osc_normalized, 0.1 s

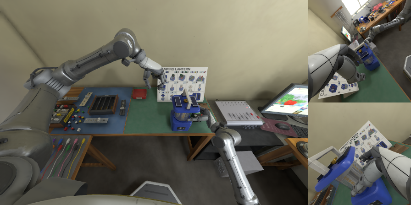R 571 -162 168, 29 93 -21, 96 -29 0, 104, tips 9 -10 133, 25 112 135, 7 113 135, -11 113 131. L 558 69 355, 0 0 -100, -14 99 0, 34, tips 14 -26 134, 25 -76 135, 6 -75 135, -11 -43 71. Base. Head 8 46. Camera 135 11 680, 69 10 -72, 14 -99 0

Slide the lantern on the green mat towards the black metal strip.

[0.020, 0.064, -0.005, 0.014, 0.003, 0.002, -1.00, 0.000, 0.000, 0.000, 0.000, 0.000, 0.000, 0.000, 0.000, 0.000, 0.000, 0.000, 0.000, 0.000, 0.002, 0.000, 0.000, 0.000, 0.000, 0.34, 0.000, 0.000, 0.000, 0.000, 0.000, 0.000, 0.000, 0.000, 0.000, 0.000, 0.000, 0.000, 0.000, 0.000, 0.000, 0.000, 0.000]
